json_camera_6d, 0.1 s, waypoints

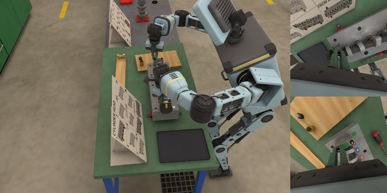R 65 -257 1707, 3 70 72, 96 18 -22, 9. L 90 22 1439, 3 69 72, 56 -61 56, 9. Base. Camera 1229, -4 -69 -72
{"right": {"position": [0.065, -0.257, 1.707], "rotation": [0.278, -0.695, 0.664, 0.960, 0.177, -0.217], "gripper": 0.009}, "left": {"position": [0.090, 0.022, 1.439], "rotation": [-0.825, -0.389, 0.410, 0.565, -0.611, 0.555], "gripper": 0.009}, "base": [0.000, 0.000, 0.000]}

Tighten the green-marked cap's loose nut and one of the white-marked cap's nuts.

{"right": {"position": [0.065, -0.258, 1.707], "rotation": [0.263, -0.699, 0.665, 0.964, 0.166, -0.207], "gripper": 0.000}, "left": {"position": [0.091, 0.022, 1.440], "rotation": [-0.831, -0.383, 0.404, 0.556, -0.614, 0.561], "gripper": 0.000}, "base": [0.000, 0.000, 0.000]}
